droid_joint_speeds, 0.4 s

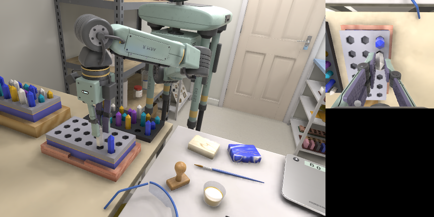R joints -45 114 81 71 69 105 56, 794 58 1031, 0 0 -100, 100 6 0, 17. Torso joints 602. Base. Camera 1185 398 1370, -82 -34 -47, -42 90 9

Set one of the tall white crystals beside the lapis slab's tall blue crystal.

[-0.01, -0.01, 0.01, 0.02, 0.01, -0.02, -0.01, 0.90, 0.000, 0.000, 0.000, 0.000]
